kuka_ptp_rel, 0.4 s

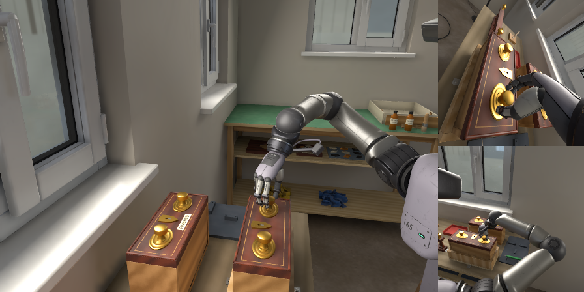R joints 147 62 51 121 -71 -55 14, 439 -123 202, -2 -1 -100, 78 62 -2, 36, tips 12 15 105, 20 63 105, 6 63 105, -9 34 55. Torso joints 680. Base. Camera 676 578 603, -14 -93 -34, -99 15 0

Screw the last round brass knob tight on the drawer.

PTP_REL {A1 -15.04, A2 -8.88, A3 9.94, A4 -19.81, A5 25.47, A6 -20.60, A7 -57.63}
GRIP(35.8)
